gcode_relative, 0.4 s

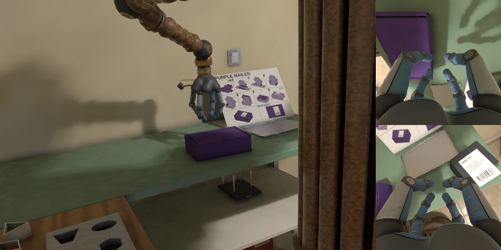R 585 -345 992, 68 0 -74, -67 -43 -61, 37, tips 0 -28 179, 28 0 179, 0 28 179, -28 0 178. L 750 70 983, 0 0 -100, 69 72 0, 47, tips 0 34 179, 33 0 179, 0 -33 179, -33 0 179. Base. Camera -524 498 1299, 94 -25 -25, -28 -96 -9

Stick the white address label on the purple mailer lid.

T1 G91 G1 X-23.2 Y-77.1 Z-0.6 A-6.2 B-6.8 C13.5 S37.0
T2 G91 G1 X0.0 Y0.0 Z0.0 A0.0 B0.0 C0.0 S47.9
